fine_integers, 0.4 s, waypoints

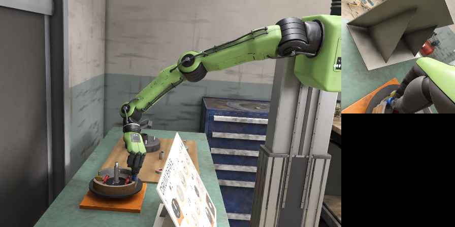R 51 -659 914, 9 -13 -99, 94 33 4, 0, tips 15 40 125, 17 54 126, 6 44 74, -10 40 67. Base. Camera 1126 -637 1380, -97 8 -22, 7 100 6
5121,-65945,91401,17330,24450,-819,0,1496,4027,12477,1652,5430,12586,633,4361,7397,-997,4024,6657,0,0,0

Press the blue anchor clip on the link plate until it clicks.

5122,-65780,90642,18117,23865,-890,0,1596,5086,12093,1864,4295,12207,633,4361,7097,-997,4024,6357,2,0,1
